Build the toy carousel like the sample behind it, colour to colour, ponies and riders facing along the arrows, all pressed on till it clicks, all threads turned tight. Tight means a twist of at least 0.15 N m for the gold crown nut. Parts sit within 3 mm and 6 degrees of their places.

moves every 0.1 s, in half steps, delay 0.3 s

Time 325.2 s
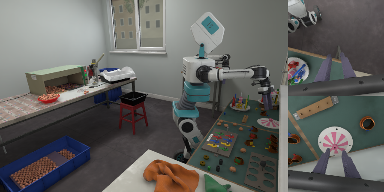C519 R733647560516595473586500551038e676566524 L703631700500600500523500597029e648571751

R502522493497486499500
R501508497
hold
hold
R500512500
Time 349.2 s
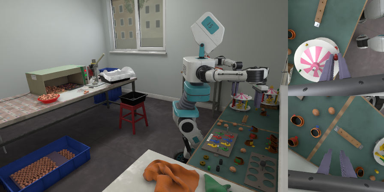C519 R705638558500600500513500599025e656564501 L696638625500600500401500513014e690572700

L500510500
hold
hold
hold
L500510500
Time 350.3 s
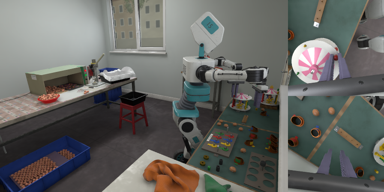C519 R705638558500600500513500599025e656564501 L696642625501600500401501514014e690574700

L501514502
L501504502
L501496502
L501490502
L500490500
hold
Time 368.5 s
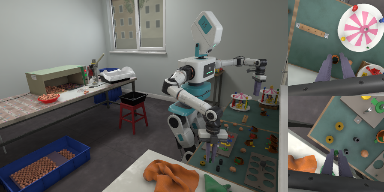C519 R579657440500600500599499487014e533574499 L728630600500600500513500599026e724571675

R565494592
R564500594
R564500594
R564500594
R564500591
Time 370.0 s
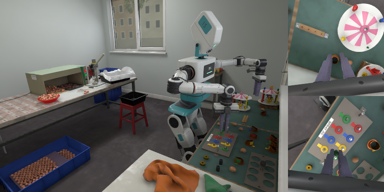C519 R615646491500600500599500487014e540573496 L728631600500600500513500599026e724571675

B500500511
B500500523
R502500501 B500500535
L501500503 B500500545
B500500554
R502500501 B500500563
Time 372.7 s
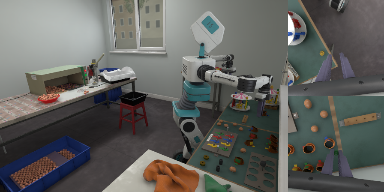C519 R698646536500600500582500557014e640573489 L709631693500600500443500582026e656571745

R521470556
R532476580500498500500
R536482596
R538486601
R538490603502498499500e581488570
R538492603
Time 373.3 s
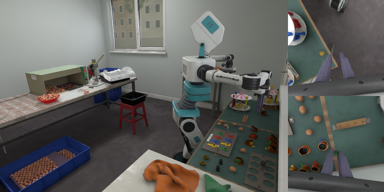C519 R703641547500600500582500557014e650571494 L709630693500600500443500582026e656571745

R538490603501498498500
R538490603
R538490603500498500500
R538490603500498500500
R538490601
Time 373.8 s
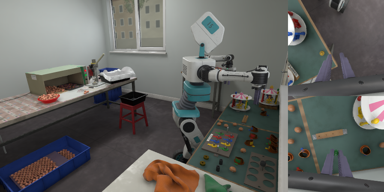C519 R714638575500600500581500558014e672569513 L709631693500600500443500582026e656571745

R538490601501498498500
R538490601
R538492601501498498500
R536498596
R533504584501498498500
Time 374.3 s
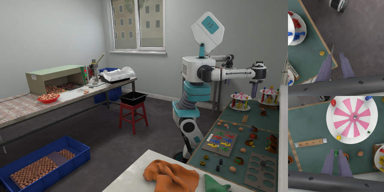C519 R725635603499600500580501559014e685568540 L709630693500600500443500582026e656571745

R526514559
R516522535
R508516514
R503506503
hold
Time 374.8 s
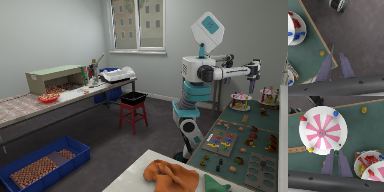C519 R733635627499600500580501561014e688569567 L709631693500600500443500582026e656571745

hold
hold
hold
R492502509
R484506517
R486506515
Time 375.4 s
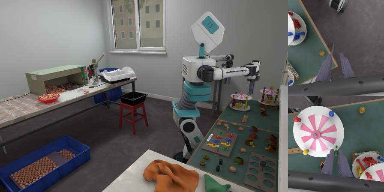C519 R735637628500600500580500561014e688570569 L709631693500600500443500582026e656571745

R495506506
R501510502
R500514500
hold
R500502500
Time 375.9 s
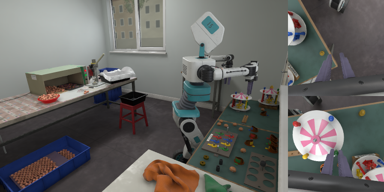C519 R732639631500600500580500561014e688571570 L709630693500600500443500582026e656571745

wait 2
R500510500
R500520500
R500528500
R499534498
R498534499
R498532499
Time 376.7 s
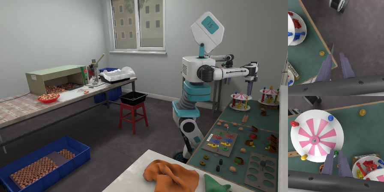C519 R732641631501600500580499561014e688572570 L709630693500600500443500582026e656571745

hold
hold
R498516499
R498504499
R499496498
R499490498
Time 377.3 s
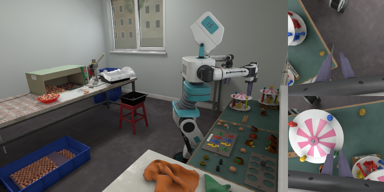C519 R733642631501600501580499560014e688573570 L709630693500600500443500582026e656571745

R499488498
hold
hold
hold
R500504500498500501512 L500500500500500500514
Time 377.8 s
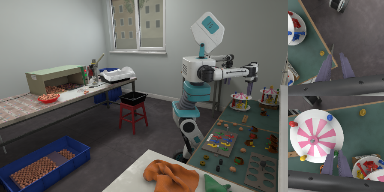C519 R732641631500600500580500560014e688572570 L709630693500600500443500582026e656572745

R500510500 L500502500500498500500
L505508496500486500500
L512514490500472500500
R498498501 L519524486500454500500
R498494501 L524532483500438500500
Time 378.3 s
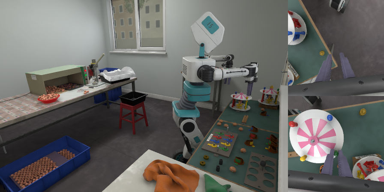C519 R733642631500600500580500560014e688572570 L709631693500600500442500581026e656571745

R499476498 L529536479500430500500
R498456492 L531536476500426500500
R491438469 L531538477500422500500e528510475
R482434445 L533538476499422498500e526508476
R474458418 L531538477501422498500
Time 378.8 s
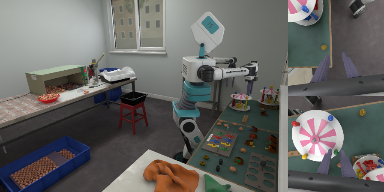C519 R732638631500600500580500560026e688571570 L715638688500600500409500541040e661574741

R468492399 L531538478502424499500
R466512389 L529536477500428500500
R464520390 L525534480499434498500
R464524392 L521526486499448498500
R464524392 L514520490499466498500
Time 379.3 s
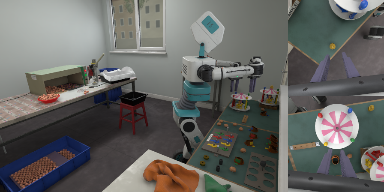C519 R726628611501600500580499560026e687564550 L724649681499600500405499470040e669578734

R464524390 L507510494499484498500
R464524390 L502502499500496500500
R465522395
R470520403e439502426 L500500500
R476516426
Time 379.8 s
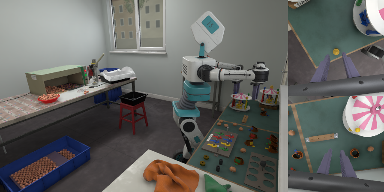C519 R715634581501600500580499560026e677568520 L728654678500600500420500439040e672581729

R484510451
R490506474
hold
hold
hold
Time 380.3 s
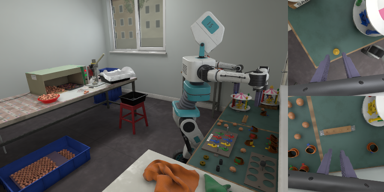C519 R708638561500600500580500560026e662570503 L728654678500600500420500440040e672581729

L498520501
L498540501
L498560501
L498570501
L499562502
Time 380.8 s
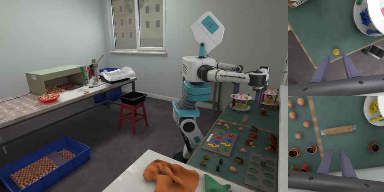C519 R708638561500600500580500560026e661570502 L727657679500600500420500440040e672582729

L499544502
L500524500
hold
hold
hold
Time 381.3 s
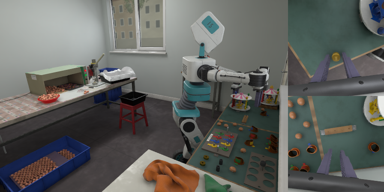C519 R708638561500600500580500560026e662570502 L727672679500600500420500440040e672589727

L500500500500500500460
hold
hold
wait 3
L500488500
L500470500500498500500
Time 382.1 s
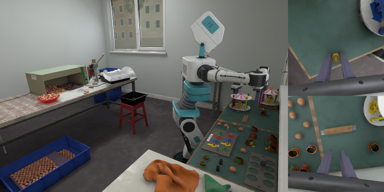C519 R708638561500600500580500560026e662570502 L727672679500600500420500440026e672589727

L499444496500492500500
L496418487500482500500
L494406473500464500500e508458500
L489412455501442502500e518460484
L486428444501426502500
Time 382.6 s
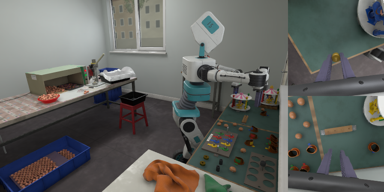C519 R708638561500600500580500560026e662570502 L727664678500600500423500436026e672586728

L484444438500418500500
L483454436500414500500
L485458436500414500500
L483460436500414500500
L484458438500414500500
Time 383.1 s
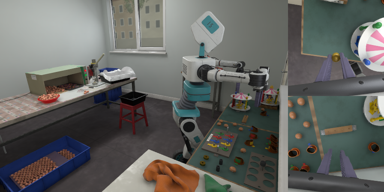C519 R708638561500600500580500560026e662570502 L723643664500600500475500403026e676578724

L486458437498414501500
L486458437498414501500
L483458436500414500500
L483460436500414500500e518472453
L486470437500416500500
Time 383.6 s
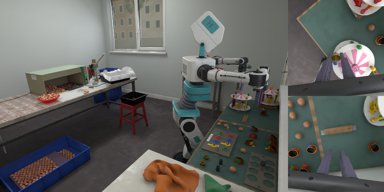C519 R708638561500600500580500560026e662570502 L719632647500600500552500415026e682574714

L487488441500420500500
L489510453500438500500
L493528475498464501500
L497530490498484501500
L499518498
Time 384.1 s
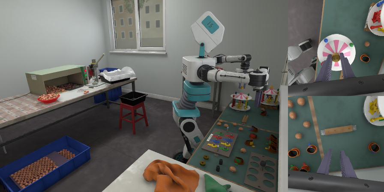C519 R708638561500600500580500560026e662570502 L714624631501600500597500475026e687568700

hold
L500500500500500500500
hold
hold
L500502500
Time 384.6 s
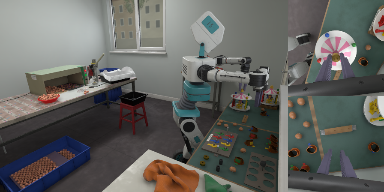C519 R708638561500600500580500560026e662570502 L714629628500600500599500486026e687571698

L500508500
L500516500
L500514500
L500508500
hold
L500500500
hold
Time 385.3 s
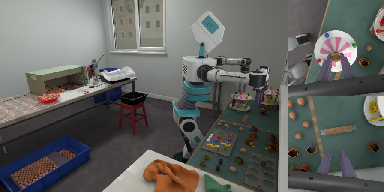C519 R708638561500600500580500560026e662570502 L714632628500600500599500486026e687572698

hold
hold
L499498498
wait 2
L500498500
hold
L500498500500506500500
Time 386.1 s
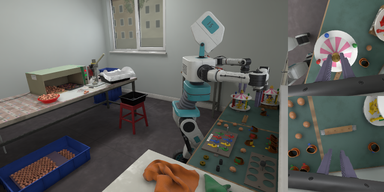C519 R708638561500600500580500560026e662570502 L714632628500600500599500486026e687572698

L500498500500546500500
L500500500500590500500
L500500500500608500500
L499500498500610500500
L499500498500612500500
L499500498500612500500
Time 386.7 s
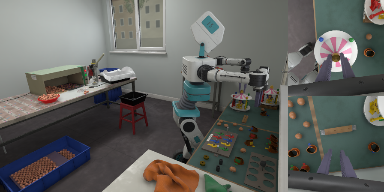C519 R708638561500600500580500560026e662570502 L714632628500600500583500445026e687572698

L500500500500612500500
L500500500500612500500
L500500500500612500500
L500500500500612500500
L500500500500612500500
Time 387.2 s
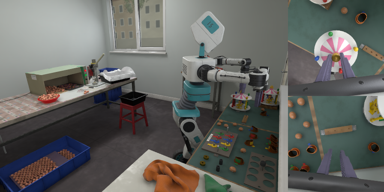C519 R708638561500600500580500560026e662570502 L714632628500600500494500400026e687572698

L500500500498612501500
L500500500498612501500
L498500499500612500500
L498500499500614500500
L500500500500614500500
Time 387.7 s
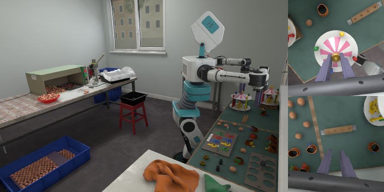C519 R708638561500600500580500560026e662570502 L714632629500600500410500456026e687572698

L500500500501612502500
L500500500501612502500
L500500500500612500500
L500500500498612501500
L500500500500612500500
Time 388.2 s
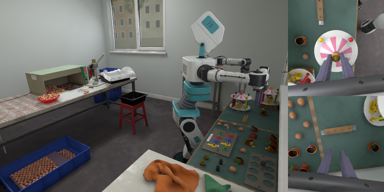C519 R708638561500600500580500560026e662570502 L714632628500600500418500557026e687572698

L499500498500612500500
L499500498500612500500
L500500500500612500500
L500500500500612500500
L499500498500604500500
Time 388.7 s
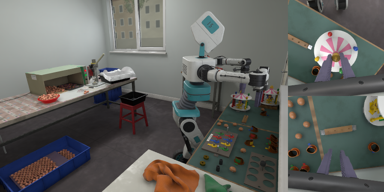C519 R708638561500600500580500560026e662570502 L714632628500600500509500600026e687572698

L499500498500566500500
hold
L500500500498504501500
hold
hold
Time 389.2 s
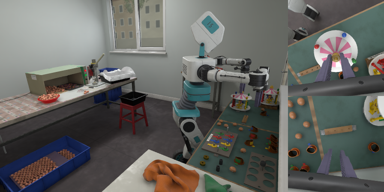C519 R708638561500600500580500560026e662570502 L714632628500600500579499562026e687572698

L499500498500500500510
hold
L498500499
hold
hold
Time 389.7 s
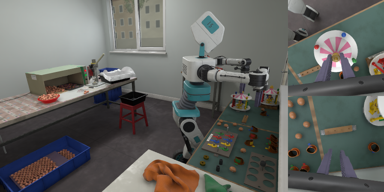C519 R708638561500600500580500560026e662570502 L714632628500600500579500561026e687572698

hold
L501500502500492500500
L501500502500454500500
L500500500500414500500
L500500500500394500500
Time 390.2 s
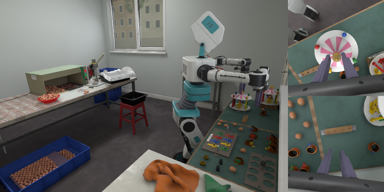C519 R708638561500600500580500560026e662570502 L714632628500600500579500562036e687572698

L500500500500390500500
L502500499500390500500
L502500499500390500500
L500500500500390500500
L498500501500390500500
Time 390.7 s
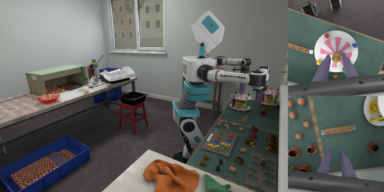C519 R708638561500600500580500560026e662570502 L714632628500600500506500600036e687572698

L500500500500390500500
L500500500499390498500
L500500500499390498500
L500500500500390500500
L500500500500390500500
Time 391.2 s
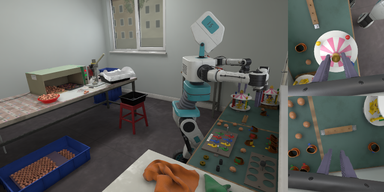C519 R708638561500600500580500560026e662570502 L714632628500600500417500556036e687572698

L499500498500390500500
L500500500500390500500
L500500500499390498500
L500500500499390498500e501494504
L500500500500390500500
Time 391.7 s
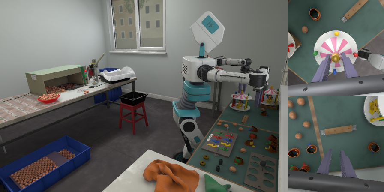C519 R708638561500600500580500560026e662570502 L714632628500600500410500457036e687573698

L500500500500390500500
L500500500500390500500
L500500500500390500500
L500500500500390500500
L500500500500390500500
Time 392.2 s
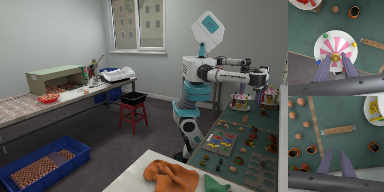C519 R708638561500600500580500560026e662570502 L714632628500600500491500400036e687572698

L500500500500390500500
L500500500500390500500
L500500500500398500500
L500500500500436500500
hold
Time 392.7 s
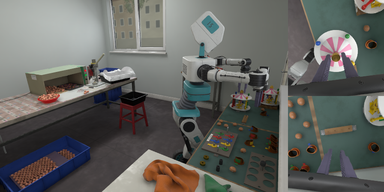C519 R708638561500600500580500560026e662570502 L714632628500600500581500442036e687573698

hold
L500500500500500500500
hold
hold
L500498500500500500464
L500498500500508500500
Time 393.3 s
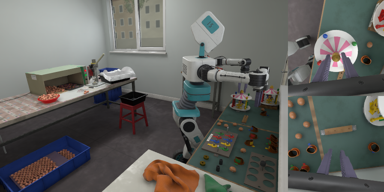C519 R708638561500600500580500560026e662570502 L714632628500600500597500477036e687573698

L500498500500546500500
L500500500500588500500
L500500500500606500500
L500500500500610500500
L500500500500610500500
L500500500500610500500
L500500500500610500500
